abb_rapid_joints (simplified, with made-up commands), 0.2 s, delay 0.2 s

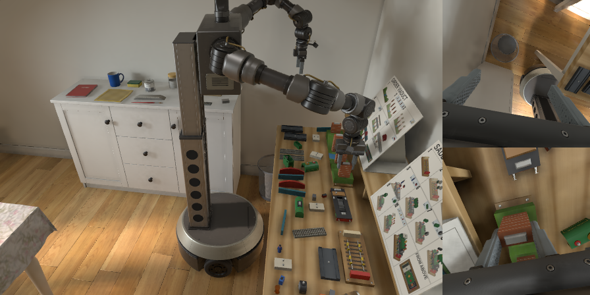R joints 78 31 -102 69 -69 -3 45, 584 -315 889, 0 0 -100, -99 13 0, 45. L joints -56 131 32 106 -55 13 140, 481 440 1060, 0 0 -100, 0 -100 0, 110. Torso joints 855. Base. Camera 137 -1453 1716, -6 84 -54, 100 6 -3
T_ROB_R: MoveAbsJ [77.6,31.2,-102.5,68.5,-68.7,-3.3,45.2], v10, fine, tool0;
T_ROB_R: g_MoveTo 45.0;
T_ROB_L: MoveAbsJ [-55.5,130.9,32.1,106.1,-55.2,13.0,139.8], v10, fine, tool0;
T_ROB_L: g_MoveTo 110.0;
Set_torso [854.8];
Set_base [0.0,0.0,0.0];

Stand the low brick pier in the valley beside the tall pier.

T_ROB_R: MoveAbsJ [77.6,31.3,-102.3,68.7,-68.8,-3.4,45.8], v10, fine, tool0;
T_ROB_R: g_MoveTo 60.0;
T_ROB_L: MoveAbsJ [-55.5,130.8,32.1,106.2,-55.2,13.0,139.8], v10, fine, tool0;
